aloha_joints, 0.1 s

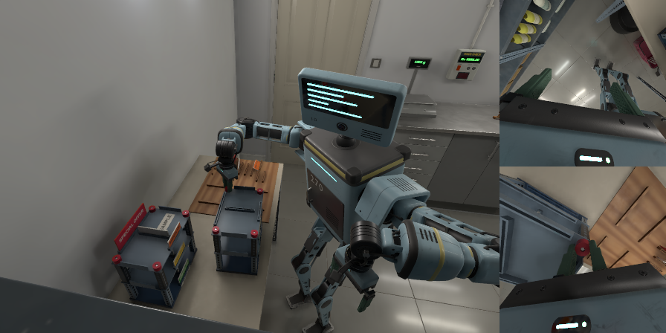R joints 102 47 -80 107 -88 99 46, 449 -231 260, 1 0 -100, 24 -97 0, 25. L joints 22 109 4 131 113 -88 40, 286 392 317, 0 0 -100, 0 -100 0, 110. Torso joints 499. Base. Camera 694 672 1032, -30 -76 -58, -93 37 0
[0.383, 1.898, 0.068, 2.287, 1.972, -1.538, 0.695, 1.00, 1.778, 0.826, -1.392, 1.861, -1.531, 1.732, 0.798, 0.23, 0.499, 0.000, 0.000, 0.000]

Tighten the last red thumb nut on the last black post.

[0.382, 1.899, 0.070, 2.287, 1.972, -1.538, 0.695, 1.00, 1.775, 0.826, -1.393, 1.858, -1.531, 1.730, 0.850, 0.00, 0.498, 0.000, 0.000, 0.000]
